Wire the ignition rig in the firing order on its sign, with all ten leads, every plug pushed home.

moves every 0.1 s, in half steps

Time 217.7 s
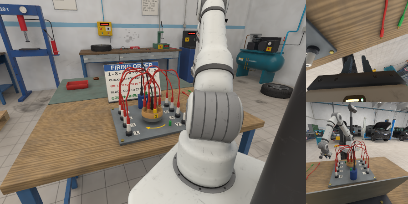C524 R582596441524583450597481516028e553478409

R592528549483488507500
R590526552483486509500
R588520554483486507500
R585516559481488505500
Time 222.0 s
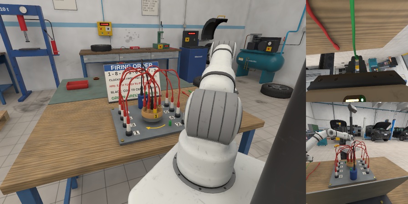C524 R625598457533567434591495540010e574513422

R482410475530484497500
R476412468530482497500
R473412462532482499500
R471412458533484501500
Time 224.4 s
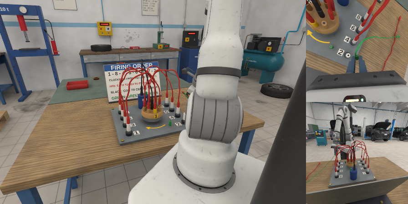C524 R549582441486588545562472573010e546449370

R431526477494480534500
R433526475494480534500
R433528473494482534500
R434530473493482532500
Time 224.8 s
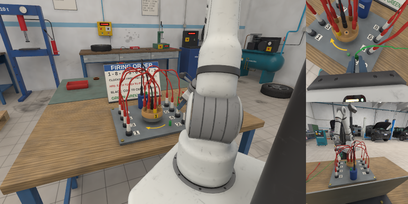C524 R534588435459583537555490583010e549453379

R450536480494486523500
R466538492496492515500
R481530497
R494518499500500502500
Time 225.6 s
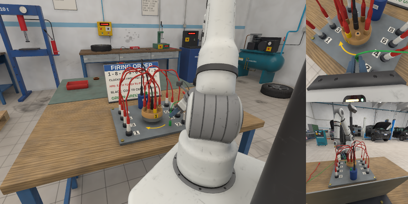C524 R526596432446578532550500586010e551461390

hold
R500506502
R498514502500500498500
R498520502
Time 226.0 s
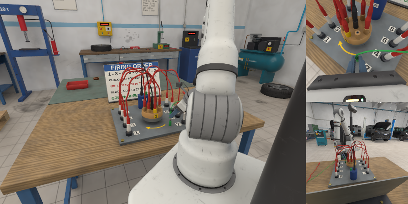C524 R526598433447578532550499586010e551462392

R500520500
R502514500
hold
hold
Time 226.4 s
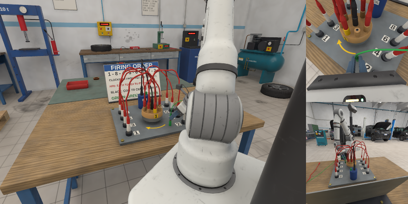C524 R526600433447578532550499586010e552463394

hold
R500510500
R500518500
R500524500
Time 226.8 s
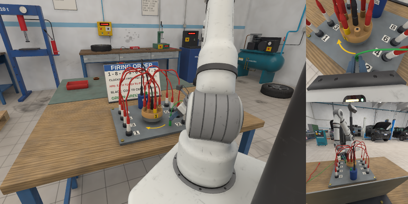C524 R526601433446577533550499586010e552464395

R500528500
hold
hold
R500514500
R500506500
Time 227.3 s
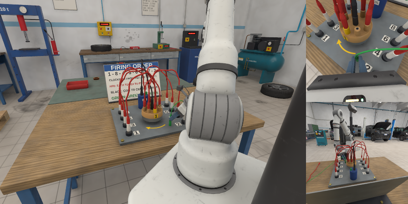C524 R526601433446577533550499586010e553465396

R500502500
hold
hold
R502516500
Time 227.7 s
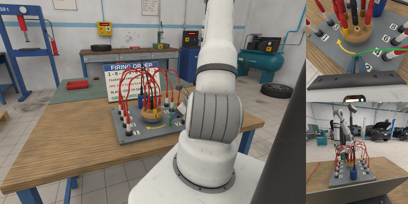C524 R526601433447578532550499586010e552465395

R502526500
R502528500
hold
R502526500495500495500
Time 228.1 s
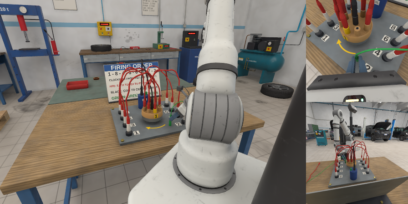C524 R526602433445577533550499587010e553466397

hold
hold
hold
R502512500
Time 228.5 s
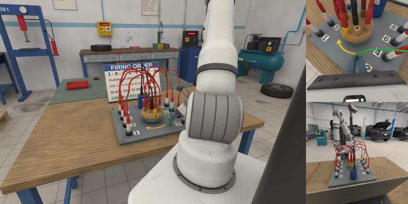C524 R526602433445577533550499587010e553466396

R502500500
R502498500
hold
hold
R502498500500500500510
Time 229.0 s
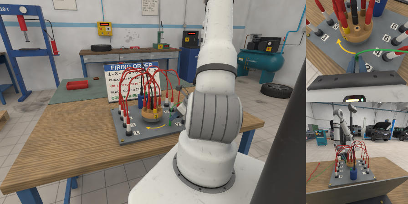C524 R526602433447579531550500587010e552465395

R502498500500500500509
hold
hold
hold
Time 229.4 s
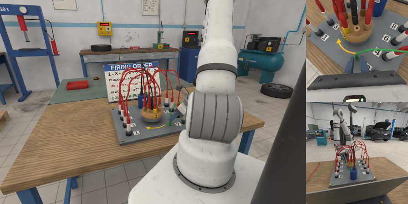C524 R526602433447579531550500587019e552465395

hold
R504492497
R513478494
R527464493503498495500
R540454497508494488500
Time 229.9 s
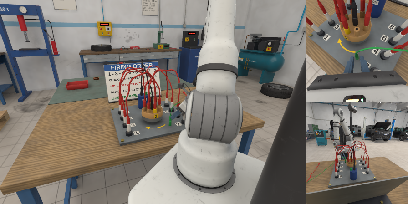C524 R529597432447579532550498587019e553461390

R548456508513490482500
R550466520516488477500
R548478530518486473500
R547486537517486471500
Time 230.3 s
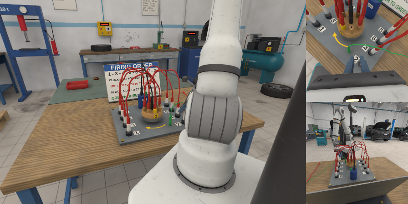C524 R539590435458583537540481589019e553455381

R545490539517486471505
R542492544515486469500
R541498550515486469500
R538504554513484469500
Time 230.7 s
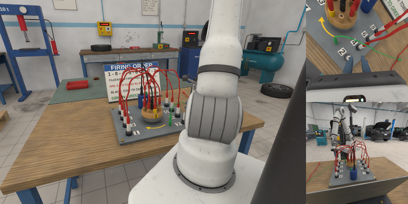C524 R549588445472586543524463590024e552455380

R534512559511484468500
R529518566509484468500
R526524569507484468500
R526526571505482469500
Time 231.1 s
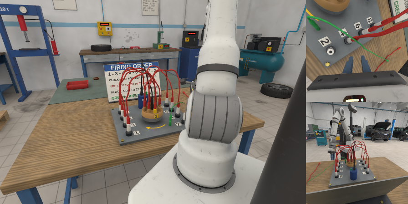C524 R555592458487588546504454589024e551459388

R526524569503482467500
R526518567503482467500
R527512566503482467500
R530508568501482467500
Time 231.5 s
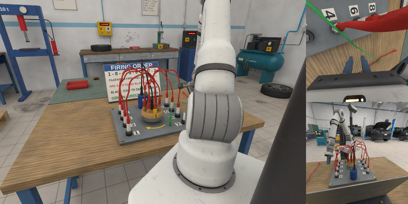C524 R561596472502589546480455587024e549466397

R532504568501482467500
R530502568501482467500
R530502570501482467500
R528502570499484468500
